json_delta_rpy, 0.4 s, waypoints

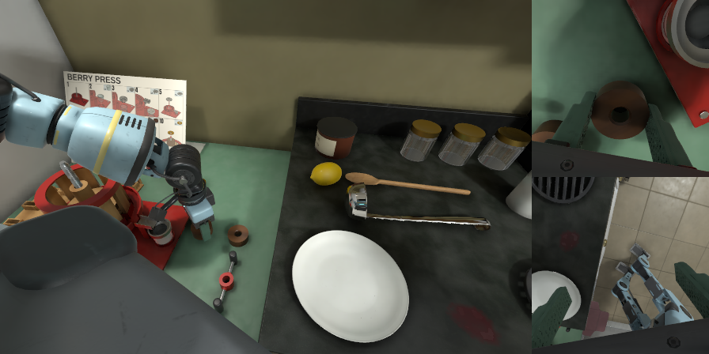R 349 -276 1226, 0 0 -100, -64 -76 -1, 110. L 391 397 829, -1 0 -100, 38 92 0, 52. Base. Head 33 43. Camera 156 45 1372, 61 40 -68, 54 -84 0

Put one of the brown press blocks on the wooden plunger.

{"right": {"position": {"x": -0.3, "y": 0.0, "z": 0.1}}, "left": {"position": {"x": -26.4, "y": 45.4, "z": 130.3}, "rotation": {"roll": 0.0, "pitch": 0.0, "yaw": -0.1}, "grip": 0.38}, "base": {"forward": -0.1, "left": 0.1, "turn_left": 0.0}}
